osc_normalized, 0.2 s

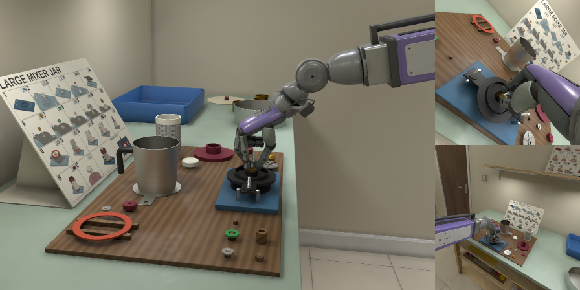R 655 4 79, 2 -5 -100, 100 8 1, 8, tips 15 36 122, 24 60 122, 6 57 122, -9 31 79, -18 32 71. Base. Camera 600 928 406, 14 -94 -30, -99 -15 2

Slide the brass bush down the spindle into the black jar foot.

[0.006, -0.006, 0.041, 0.000, 0.000, 0.000, 0.22, -0.003, -0.049, -0.005, -0.003, 0.047, -0.003, -0.002, 0.054, 0.002, 0.000, 0.000, 0.000, 0.000, 0.000, 0.000, 0.000, 0.000, 0.000]
